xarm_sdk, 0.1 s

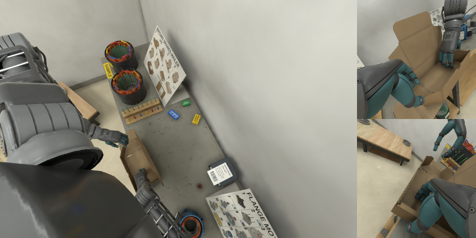R 26 136 24, -2 -17 -99, 7 98 -17, 66, tips 15 6 124, 21 86 125, 4 87 125, -12 88 121. L 26 366 95, 0 -28 -96, -86 50 -14, 32, tips 15 -23 125, 21 -70 125, 4 -70 125, -13 -71 122. Base. Head 55 69. Camera 192 46 931, 21 30 -93, 82 -57 0
right.set_servo_cartesian([25.7, 135.5, 23.8, -170.2, -0.2, 175.7])
right.set_gripper_position(582)
right.move_thumb(15.1, 5.6, 124.1)
right.move_index(21.0, 85.6, 125.3)
right.move_middle(4.2, 87.0, 124.9)
right.move_ring(-12.1, 88.0, 121.2)
left.set_servo_cartesian([26.3, 366.1, 94.6, -171.7, -13.8, -122.0])
left.set_gripper_position(281)
left.move_thumb(15.1, -23.5, 124.7)
left.move_index(20.6, -70.2, 125.3)
left.move_middle(4.0, -70.2, 125.2)
left.move_ring(-12.6, -70.7, 121.9)
base.move(0.0, 0.0, 0.0)
head.move(54.9, 68.7)

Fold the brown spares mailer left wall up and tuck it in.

right.set_servo_cartesian([26.0, 134.0, 18.9, -169.7, -0.1, 175.8])
right.set_gripper_position(580)
right.move_thumb(15.8, 7.4, 124.2)
right.move_index(20.5, 88.6, 125.3)
right.move_middle(4.5, 87.7, 125.0)
right.move_ring(-12.0, 88.1, 121.1)
left.set_servo_cartesian([26.8, 364.2, 79.2, -171.6, -13.0, -121.3])
left.set_gripper_position(202)
left.move_thumb(15.1, -28.3, 124.7)
left.move_index(20.6, -66.8, 125.3)
left.move_middle(4.0, -66.8, 125.2)
left.move_ring(-12.6, -65.8, 121.9)
